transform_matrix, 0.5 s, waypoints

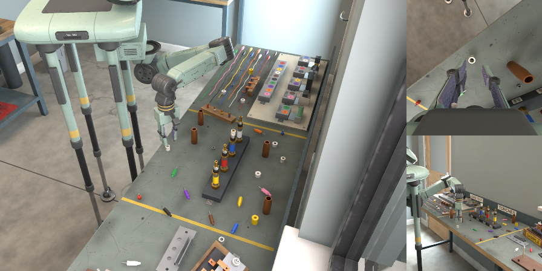R 313 -375 918, 1 0 -100, 88 47 1, 34. Base. Camera 365 -1485 1854, 6 76 -64, 100 -7 0
matrix: -0.473 0.881 0.008 0.313 0.881 0.473 0.001 -0.375 -0.003 0.007 -1.000 0.918; gripper: 0.034
base: 0.000 0.000 0.000

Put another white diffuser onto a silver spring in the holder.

matrix: -0.488 0.873 -0.001 0.304 0.873 0.488 0.001 -0.372 0.002 0.000 -1.000 0.906
